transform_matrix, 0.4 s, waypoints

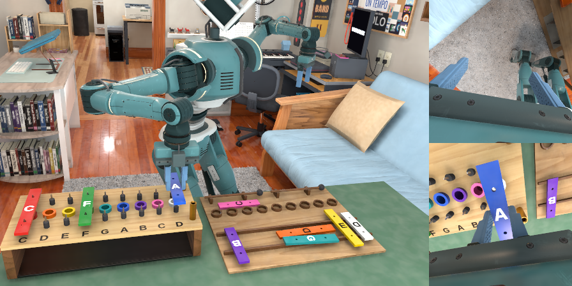R 254 -545 189, -1 0 -100, 71 70 0, 29. L 283 387 294, 0 0 -100, 0 -100 0, 110. Base. Camera 755 -1245 704, -44 80 -41, 86 51 6
right matrix: -0.703 0.711 -0.005 0.254 0.711 0.703 0.000 -0.545 0.003 -0.004 -1.000 0.189; gripper: 0.029
left matrix: 1.000 0.000 0.000 0.283 0.000 -1.000 0.000 0.387 0.000 0.000 -1.000 0.294; gripper: 0.110
base: 0.000 0.000 0.000

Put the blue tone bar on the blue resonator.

right matrix: -0.703 0.711 -0.013 0.173 0.711 0.703 -0.010 -0.594 0.002 -0.016 -1.000 0.180; gripper: 0.021
left matrix: 1.000 -0.001 0.001 0.283 -0.001 -1.000 0.000 0.387 0.001 0.000 -1.000 0.294
